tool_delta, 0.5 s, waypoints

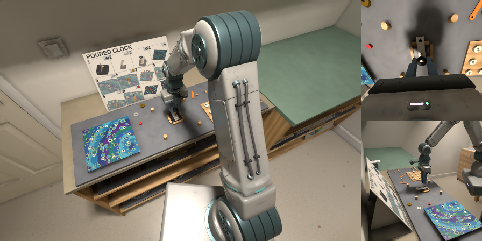R -28 606 520, 0 100 -1, 91 0 42, 25. Base. Camera 697, 0 80 59, 100 0 0

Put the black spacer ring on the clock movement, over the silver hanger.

R500500517500501500494 B500500500
